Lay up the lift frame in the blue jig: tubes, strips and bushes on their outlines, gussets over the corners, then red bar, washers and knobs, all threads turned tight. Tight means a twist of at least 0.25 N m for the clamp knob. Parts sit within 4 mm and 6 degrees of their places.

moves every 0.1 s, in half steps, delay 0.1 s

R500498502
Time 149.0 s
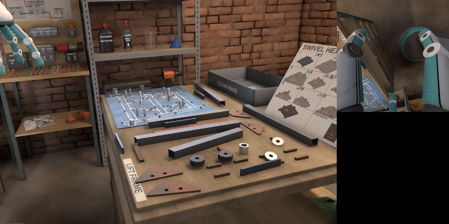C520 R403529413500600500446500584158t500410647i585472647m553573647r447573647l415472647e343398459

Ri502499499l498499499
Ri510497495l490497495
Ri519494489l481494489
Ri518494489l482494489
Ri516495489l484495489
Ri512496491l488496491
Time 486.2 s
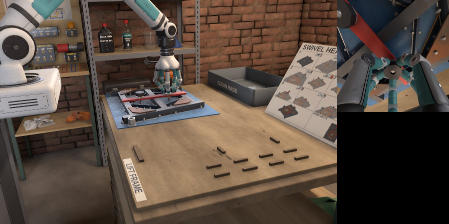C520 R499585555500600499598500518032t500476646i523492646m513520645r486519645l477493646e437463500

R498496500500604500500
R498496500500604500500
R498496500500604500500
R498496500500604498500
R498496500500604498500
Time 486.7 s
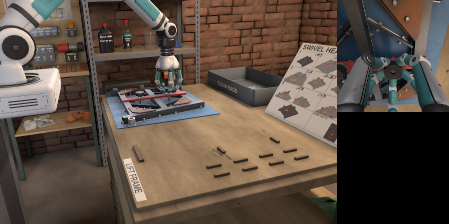C520 R499585555500600499561500421032t500476646i523492646m513520645r486519645l477493646e437463500

R498496500500604500500
R498496500500604500500
R498496500500604500500
R498496500500604498500
R498496498500604498500
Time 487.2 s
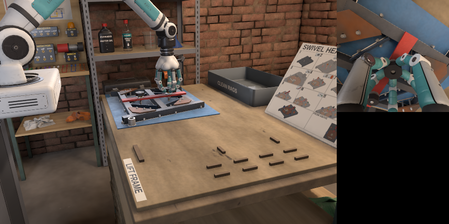C520 R499585555500600499467499406032t500476646i523492646m514520645r486519645l477494646e437463500

R498496498500576500500i464515472m481467474l539507471
R498494498500534500500
Rt500525485i467514476m483470478r519472477l536505475
Rt500520489i474513483m487476485r514477484l530503482
Rt500522488i472513481m486474483r515476482l531504480
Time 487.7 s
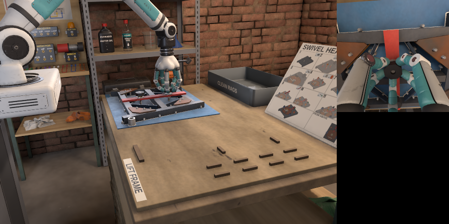C520 R499585555500600499436499423032t500475646i524492646m514520646r486519645l477493646e436463500

Rt500525485i469514477m484471479r518473478l535506476
Rt500527483i465515473m482469475r520471475l538507472
R499494496t500522488i472513481m486474483r516476482l531504480
R499492496t500521489i474513483m487476485r514477484l530504482
hold
Rt500524486i470514479m485473481r517475480l533505478
Rt500527484i467515475m483470478r519472477l536507474
Rt500522488i472512482m486476484r516477483l530506481
Rt500508496i490505495m495491495r506492495l511502495
Rt500499500i501500500m501500500r500501500l500500501
Rm501501500l499500500
Rt500499500i501500500r500501500
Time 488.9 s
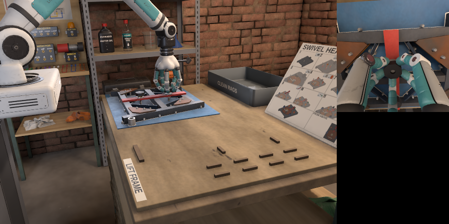C520 R499584555500600499437499423036t500473647i525491647m515521646r485520646l476492647e436463499

Rr500500499l500500499
R499498496500492500500t500498500i502500500m502502500r498502500l499499499
R498498498500454500500t500497499i504499499m503503500r497503499l497498499
R498498498500416500500t500496499i503499500m502503500
R498498498500400502500t500498500r499502500l497499500
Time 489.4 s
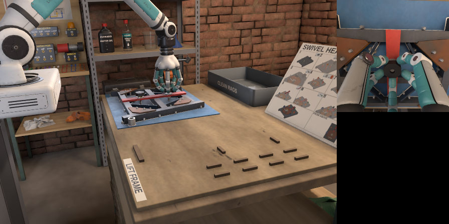C520 R499584555500600499457499410042t500470646i528491646m517523646r483522645l473491646e436463499

R498498498500398502500i501500500m501501500r500502501
R498498498502400500500i501500500r500502501
R498498498502400500500
R499498496500400500500
R500498498500398500500l499500500
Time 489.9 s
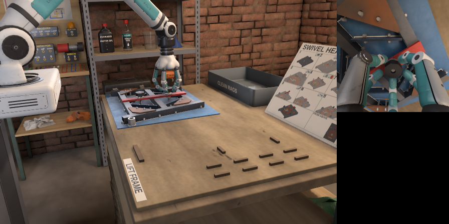C520 R499584555500600499550500413046t500469647i530490646m518525646r482525646l471490646e436463499

R498498498500398500500
R498498498500400502500m501501501r499501501
R498496498500400502500
R500498498502398500500
R498498498502398500500
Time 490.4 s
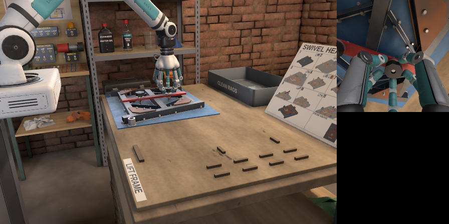C520 R499584555500600499600500492047t500469647i530490646m519526647r481526647l470490646e436463499

R498498498500400500500
R498496498500400500500
R498498498500400500500
R498498498500398500500
R498498498500398500500
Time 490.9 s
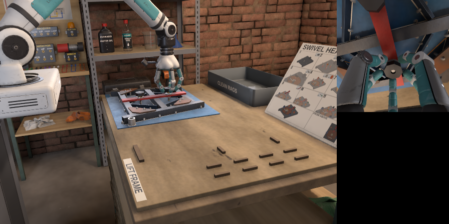C520 R499584555500600499570500571047t500469647i530490646m519526647r481526647l470490646e436463499

R498498498500400502500
R498498498500400502500
R498498498502398500500
R498496498502398500500
R498496498500400500500
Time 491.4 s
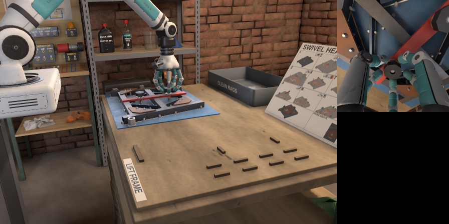C520 R499584555499600500481500598047t500469647i530490646m519526647r481526647l470490646e436463499

R500498498500400500500
R498498498500400500500
R499498496500400500500
R498498498502398500500
R498498498502398500500
